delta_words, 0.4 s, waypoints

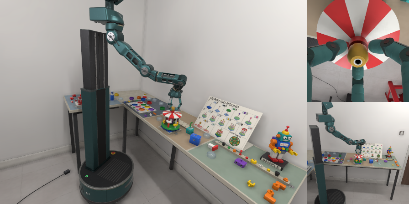R 188 402 1100, 0 100 0, 32 0 -95, 36, tips 0 -27 153, 23 13 152, -23 13 153. Base. Camera 1391, 3 32 95, 100 -9 0

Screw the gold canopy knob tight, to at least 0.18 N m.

R down 1 near 1 cw 1 close 3t500503500i498499501m503498500 B500500500
